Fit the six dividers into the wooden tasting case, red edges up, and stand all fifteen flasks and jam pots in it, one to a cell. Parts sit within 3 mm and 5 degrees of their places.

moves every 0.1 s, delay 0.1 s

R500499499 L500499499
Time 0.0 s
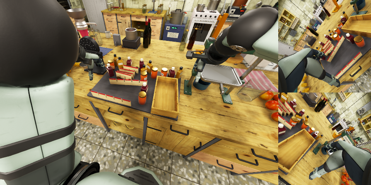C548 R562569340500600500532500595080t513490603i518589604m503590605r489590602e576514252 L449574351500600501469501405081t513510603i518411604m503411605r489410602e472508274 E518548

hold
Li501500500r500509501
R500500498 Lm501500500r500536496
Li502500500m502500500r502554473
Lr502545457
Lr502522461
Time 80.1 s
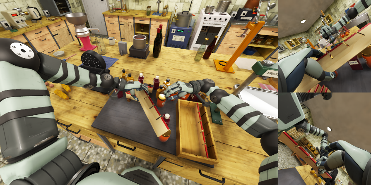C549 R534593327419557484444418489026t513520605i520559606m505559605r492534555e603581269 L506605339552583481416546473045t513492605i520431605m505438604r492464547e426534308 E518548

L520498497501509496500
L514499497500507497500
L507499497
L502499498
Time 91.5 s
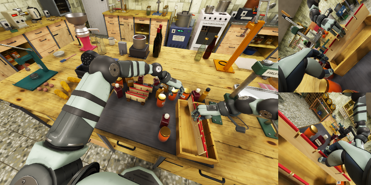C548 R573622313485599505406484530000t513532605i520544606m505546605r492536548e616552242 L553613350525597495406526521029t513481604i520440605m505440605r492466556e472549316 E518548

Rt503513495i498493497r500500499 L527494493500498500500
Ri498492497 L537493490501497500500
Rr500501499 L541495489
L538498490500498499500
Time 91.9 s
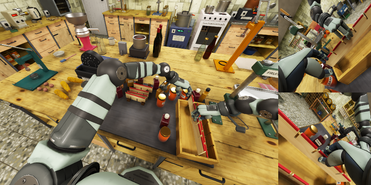C548 R573622313485599505406484530000t513533604i521544606m506546605r492536547e616552242 L569611347525597497405525519029t513481604i520440605m505440605r492466556e482552313 E518548

L526505493500498499500
L512511496
L503516498
L499519499t500499500i500502500m500502500
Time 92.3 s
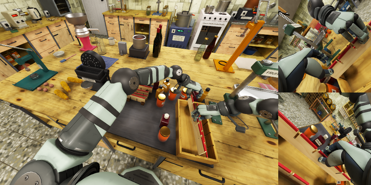C548 R573622313485599505406484530000t513533604i521544606m506546605r492537547e616552242 L577615345526597497405526517029t513481604i520440605m505440605r492466556e487559312 E518548

L499516499t500496500i500505500m500505500
L499511499i500505500
Lt500496500i500505500m500505500
Lt499496500i500506500m500505500
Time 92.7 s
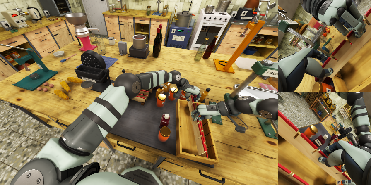C548 R573622313485599505406484530000t513533604i521544606m506546605r492537547e616552242 L577621345526597497405526517020t513477604i520445605m505445605r492466556e488562312 E518548

Li500506500m500505500
Lt500496500i500506500m500505500
Lt500496500i500506500m500505500
Lt500496500i500506500m500505500
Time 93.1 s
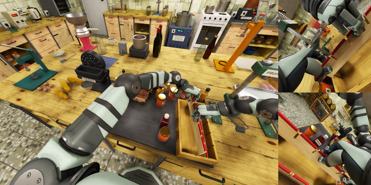C548 R573622313485599505406484530000t513533604i521544606m506546605r492537547e616552242 L577621345526597497405526517011t513474604i520451606m505450605r492466556e488562312 E518548

Lt500496500i500506500m500505500
Lt500496500m500505500
Rt503512496i497492497m499494497 Lt500496500m500504500
Lt500497499i499504499m500501499r500500499
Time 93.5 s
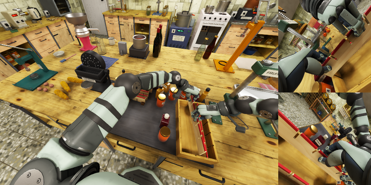C548 R573622313485599505406484530000t513533604i521544606m506546606r492537547e616552242 L577621345526597497405526517003t513471605i521456606m505456606r492466556e488562312 E518548

Lt501492497i498506498m500502498r500500498
Lt501488495i498507497m500504497r500500497
hold
Lt501488496i498507497m499505498r500500498
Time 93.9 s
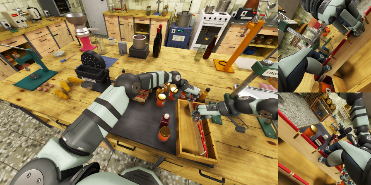C548 R573622313485599505406484530000t513533605i520544606m505546605r492537547e616552242 L577621345526597497405526517000t513469604i521457606m506457605r492466553e488562312 E518548

L497499499m499505498r500500498
L496499499r500500498
hold
Lr500500498
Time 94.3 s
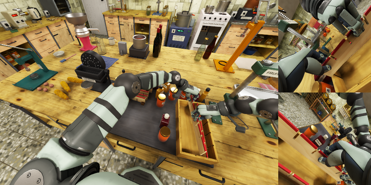C548 R573622313485599505406484530000t513533605i520543606m505546605r492537547e616552242 L577621346526597497405526517000t513469604i521457606m505457605r492466551e488562312 E518548

hold
hold
R499501499501502501500 L501500498501502501500m500504498r500499498
R499502499501505502500 L503501497501505501500
R500502498501506502500 L505502497501506502500
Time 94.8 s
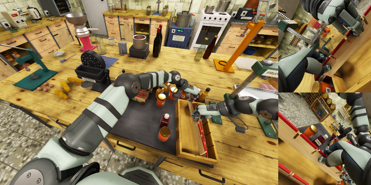C548 R573623313484599506407483533000t513533605i520543606m505546605r492537547e617553240 L578621345525597497405525520000t513469604i521457606m505457605r492465548e489564312 E518548

R500502498501505501500 L504502497501505502500
R499501499501503501500 L501501497501503501500r500499499
R498500499
hold
